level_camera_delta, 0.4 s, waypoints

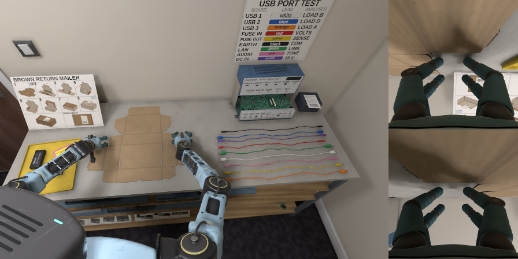R -43 967 674, -8 58 81, -100 0 -9, 34, tips 19 -25 131, 19 25 131, -19 25 131, -19 -25 131. L -494 970 635, -6 71 70, -100 1 -9, 34, tips 19 25 132, 19 -25 131, -19 -25 131, -19 25 131. Base. Camera 1849, 2 80 60, 100 -3 0

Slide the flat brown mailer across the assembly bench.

R503504469492501499501t500499500i500500500m500500500r500500500 L503504468496500500499i500500500m500500500r500500500
